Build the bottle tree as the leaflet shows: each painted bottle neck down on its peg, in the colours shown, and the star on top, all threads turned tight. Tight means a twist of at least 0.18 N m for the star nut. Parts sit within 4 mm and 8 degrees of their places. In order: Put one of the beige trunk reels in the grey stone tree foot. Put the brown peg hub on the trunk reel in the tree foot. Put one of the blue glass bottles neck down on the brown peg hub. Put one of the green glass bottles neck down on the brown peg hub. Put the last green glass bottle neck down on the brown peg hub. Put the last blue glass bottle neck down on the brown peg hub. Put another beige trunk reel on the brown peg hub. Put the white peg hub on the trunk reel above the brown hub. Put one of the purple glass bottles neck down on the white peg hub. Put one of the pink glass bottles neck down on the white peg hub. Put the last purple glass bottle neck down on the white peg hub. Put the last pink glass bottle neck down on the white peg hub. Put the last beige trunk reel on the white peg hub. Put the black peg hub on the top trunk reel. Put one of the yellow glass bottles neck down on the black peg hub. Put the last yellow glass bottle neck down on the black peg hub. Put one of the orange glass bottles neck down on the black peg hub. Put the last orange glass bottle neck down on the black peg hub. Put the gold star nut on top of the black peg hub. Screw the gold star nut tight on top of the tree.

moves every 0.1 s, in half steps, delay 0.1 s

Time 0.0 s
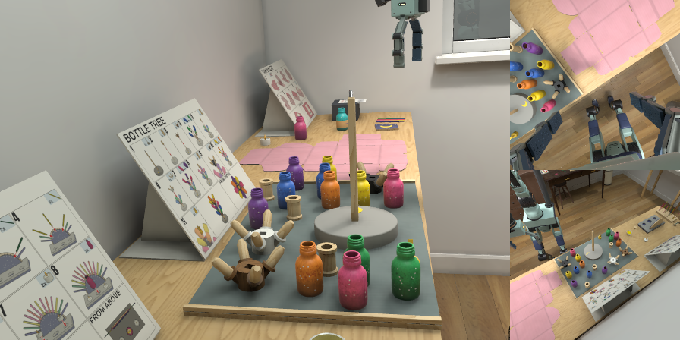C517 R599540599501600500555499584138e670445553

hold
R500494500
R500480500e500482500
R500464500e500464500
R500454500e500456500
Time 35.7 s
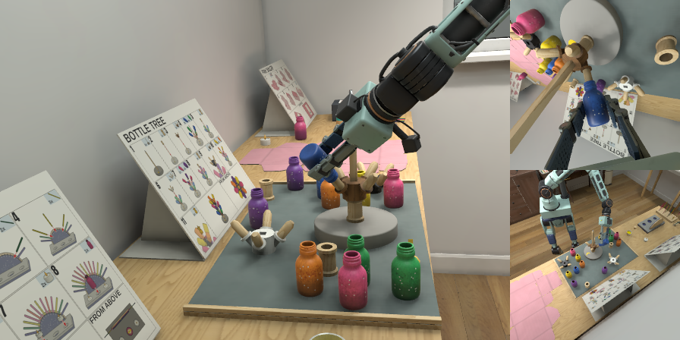C517 R527569491452561563470556423043e627469443

R517524510
R514518508
R509510505
hold
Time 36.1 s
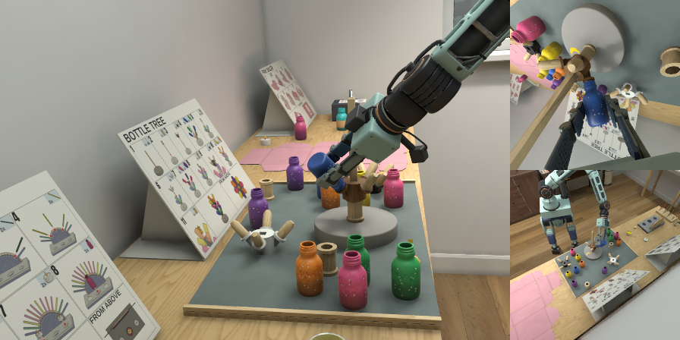C517 R531574494452561563470556423043e628471440

hold
hold
R501498498500500500516
hold
hold
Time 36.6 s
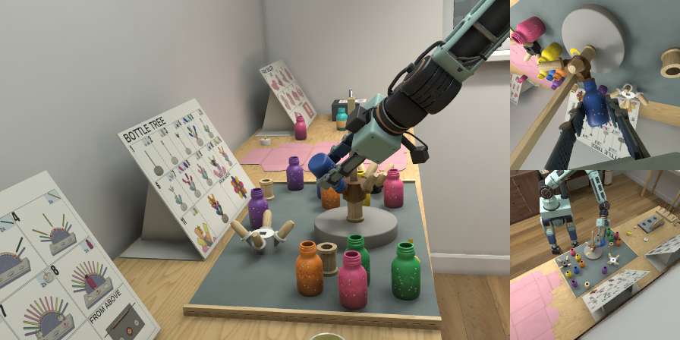C517 R531574493452561563470556423046e628471440

hold
hold
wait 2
R506492490
R515482479495502501500
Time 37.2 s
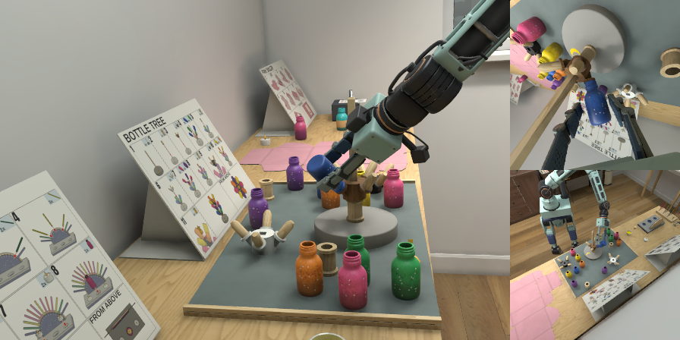C517 R531574493452561563470556423059e628471440

R530476462478510510500
R540476452457518518500e547438523
R542486448432528525500e545426543
R539498449414538528500e533422566
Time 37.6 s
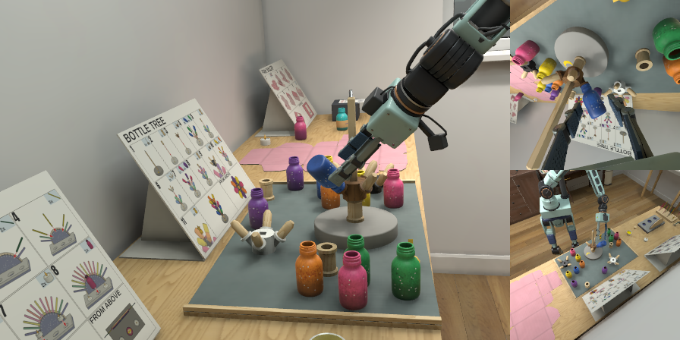C517 R538569484451570552458533416059e635462443

R537504452407546524500e516424586
R535508456409546516500e500432602
R530508462416544508500e485442612
R523508469428538504500e476458616
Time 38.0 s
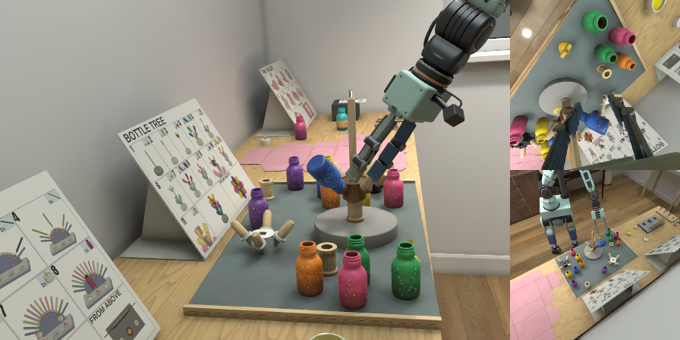C517 R547571474449585515431470434059e640447459

R518506473440530499500
R516504477453524498500
R514504480458520496500
R513506482461518495500
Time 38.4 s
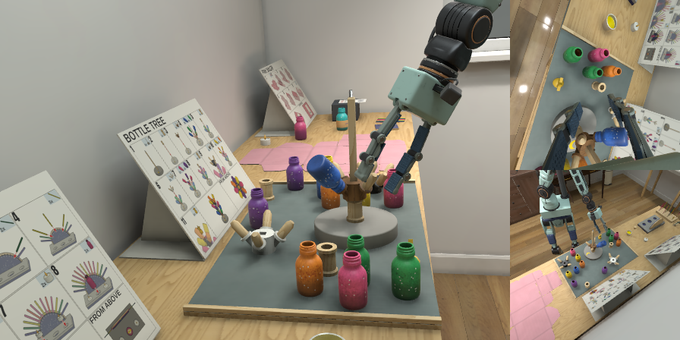C517 R551572468449585491420449469059e636440480

R511506486464518495500
R513508482463518492500e469506591
R514510480459518490500
R514510480455522490500
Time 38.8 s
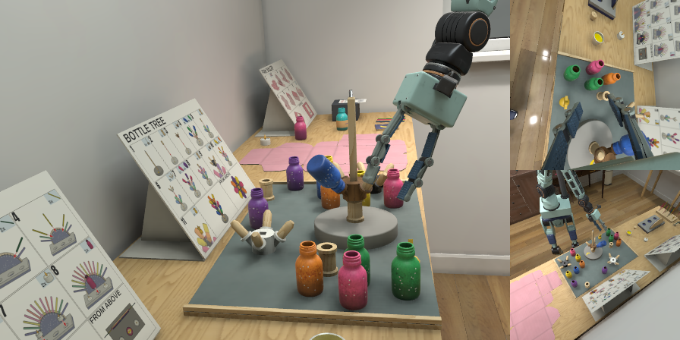C517 R553574464450583475415447495059e630440497

R517512475450524487500
R518516469441526482500
R519520467434528475500
R519522465430528473500
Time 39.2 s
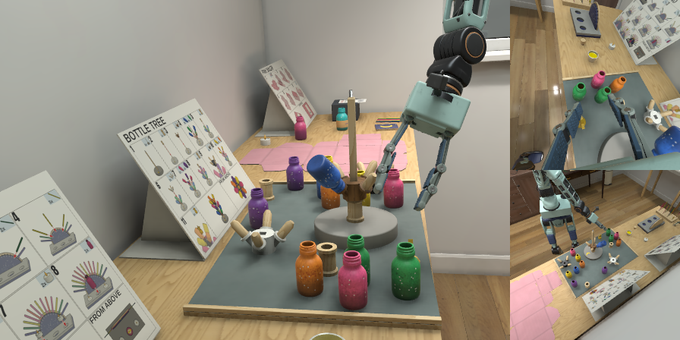C517 R557577458452575454412463530059e622447521

R512530460435524473500
R506540459449516477500
R500544468468510483500
R496538479
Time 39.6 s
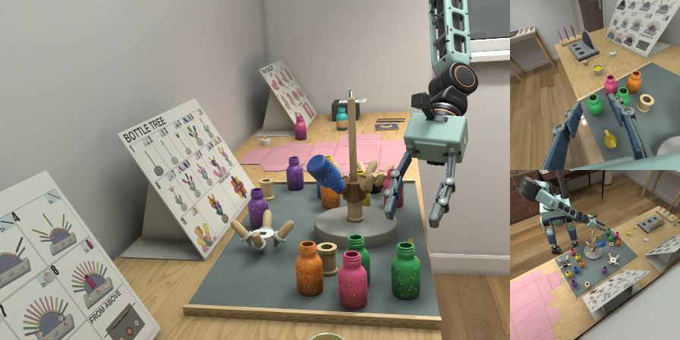C517 R560583450455559433416497553059e612474550

R497522489
R500510496
hold
hold
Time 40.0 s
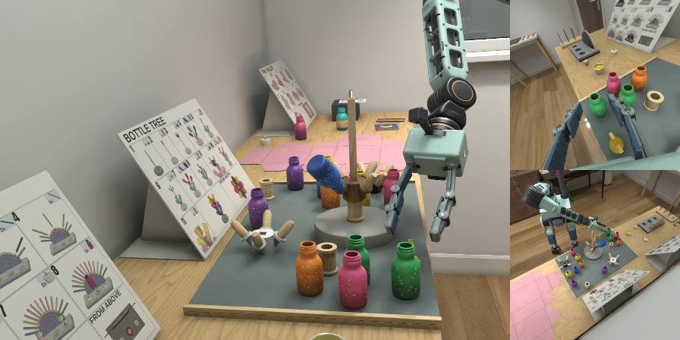C517 R559587448456558432416500554059e608482552

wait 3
R498510496
R493522491
R487540483497500501500
R484552476e465560489
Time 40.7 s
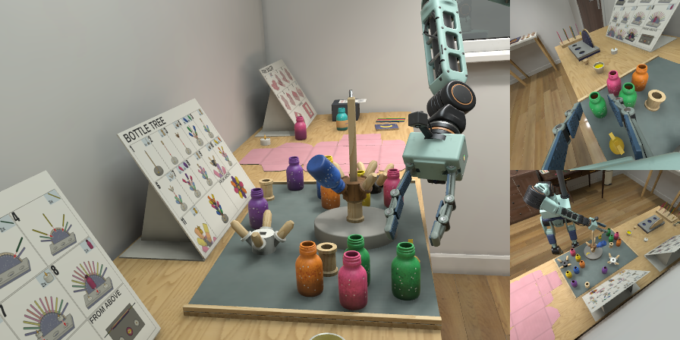C517 R558590447456558432416500554059e607484551

R484556476500500500500e466556482
R487546478
R492532486
R495520492500500500473
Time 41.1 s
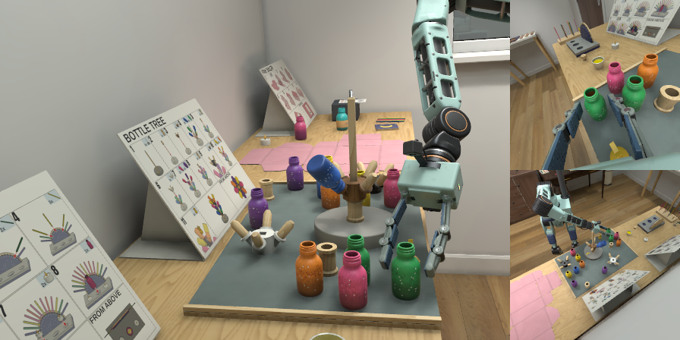C517 R555601442456557431416500554059e600496548

R498512496
R499506497
hold
hold
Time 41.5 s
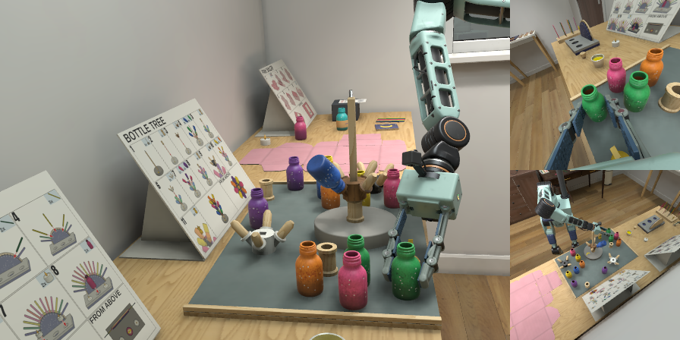C517 R554603441456557431416500554043e598499547

hold
hold
R500484500
R500468500500502496500
R500456500496510475500
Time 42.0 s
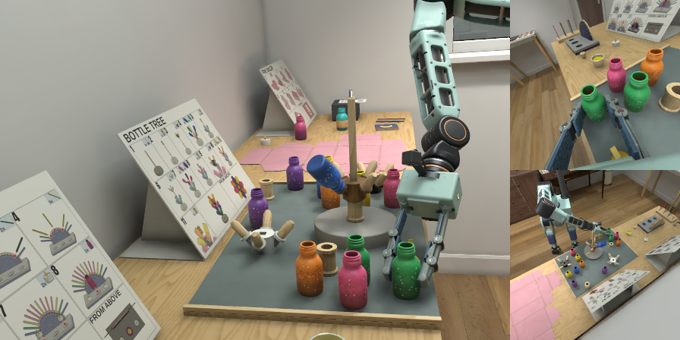C517 R554602441456557431416500554043e598498547

R499456497493520449500
R499472495491534425500
R500490493492544407500
R500500493495552402500
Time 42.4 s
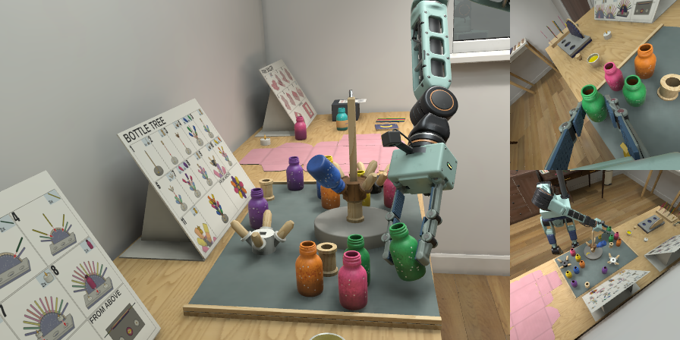C517 R554595441468568434431530565043e601485543

R500504493501554403500
R500508493509556406500
R498510492517560408500
R497514494525562410500
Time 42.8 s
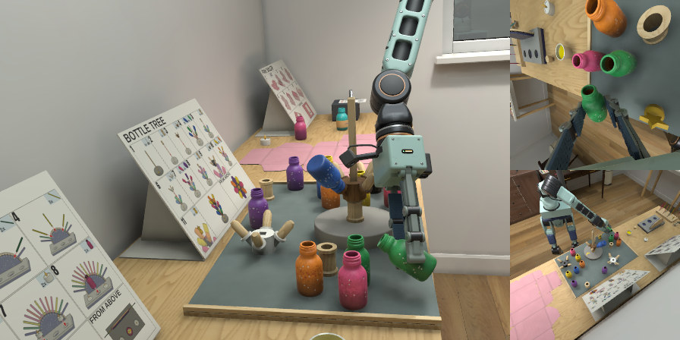C517 R554596440499581442498558581043e598475522

R495520497532560414500
R492528502534556423500
R491538504533548436500
R494542503522530462500
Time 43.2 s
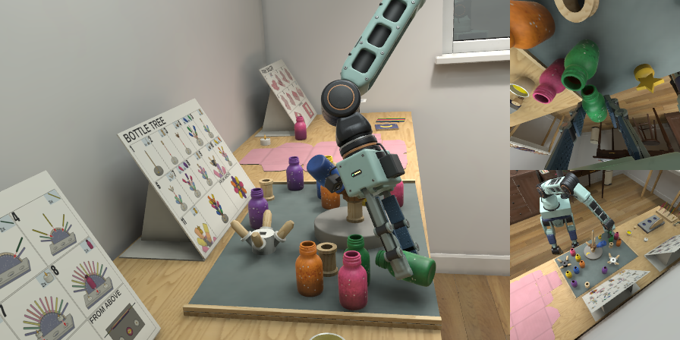C517 R552600439530584454563520576043e591483498

R496538502511512486500
R501520503
R501506503500502500500
hold
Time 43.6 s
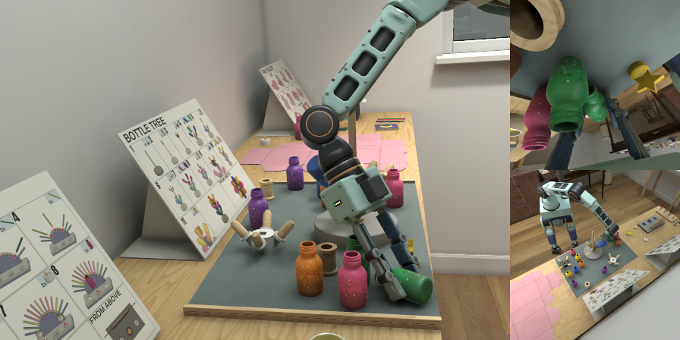C517 R551607440538582458574500567043e588493492

R500500500
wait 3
R500500500500500500511
R500498500
R501498498506500506500
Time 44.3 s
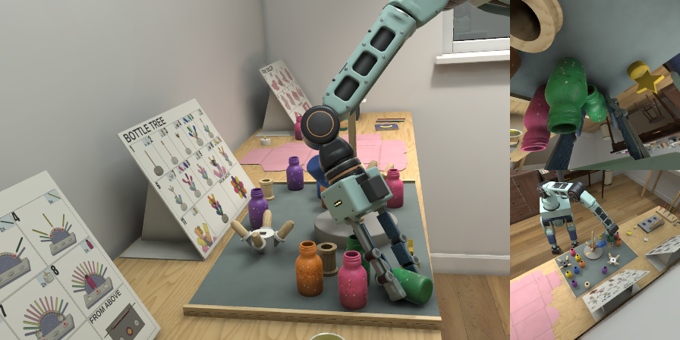C517 R551607440538582458575500567043e588493493

R501498498513500510500
R504498498525498521500
R504498498536500530500
R505496496543500537500
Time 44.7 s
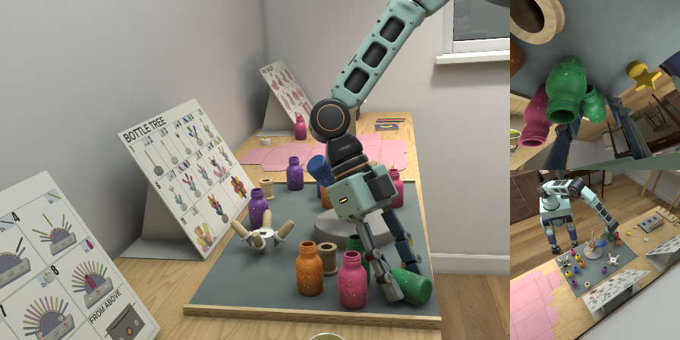C517 R552607440531589466574499567054e591486488

R502498497546500541500
R502500497547500542500
R505500496549500543500
R505500496549500543500
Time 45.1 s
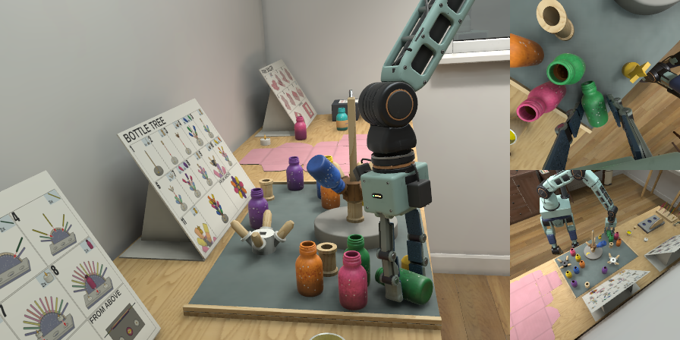C517 R552606439503600497575499566054e605473466

R503500495547500542500
R500500496545500538500
R502500497541500536500
R501500498530500527500
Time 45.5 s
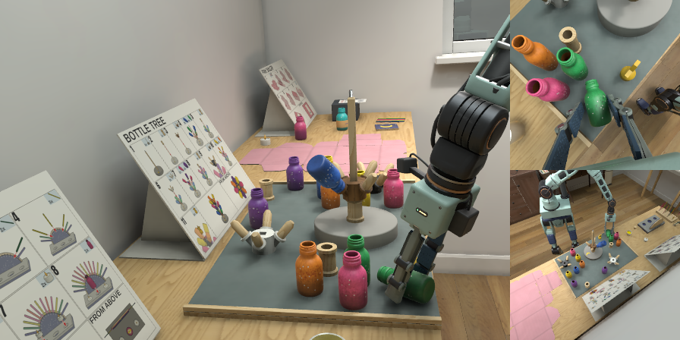C517 R553606438475592530575499566054e627478437

R501500498519500518479
R500502500509500508500
hold
R499502502502500501500
